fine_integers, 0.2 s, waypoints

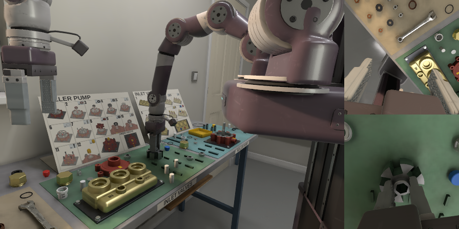R 432 -266 45, 0 0 -100, -13 -99 0, 27. L 506 237 286, 0 0 -100, 36 -93 0, 94. Base. Camera 138 557 378, 26 -95 -20, -96 -27 5
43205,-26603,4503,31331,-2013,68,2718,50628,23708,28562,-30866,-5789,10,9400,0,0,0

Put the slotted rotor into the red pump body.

43187,-26570,4501,31345,-2006,49,1736,50644,23705,28552,-30872,-5790,17,9400,7,16,1
